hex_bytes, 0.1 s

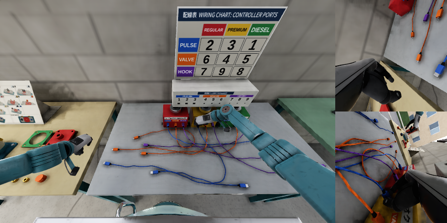R 204 600 461, -5 92 40, -100 -4 -3, 1, tips 16 36 124, 16 60 125, 7 45 63. L -412 528 256, -41 91 11, -28 0 -96, 16, tips 15 -25 125, 15 -69 125, 6 -43 74. Base. Head 0 46. Camera 663, 0 72 70, 100 0 0

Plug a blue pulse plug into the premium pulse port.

7F27F98057E38067BDFEA800800800800800800800800800800800800800800800D58800800800800800800800800800800800800800800
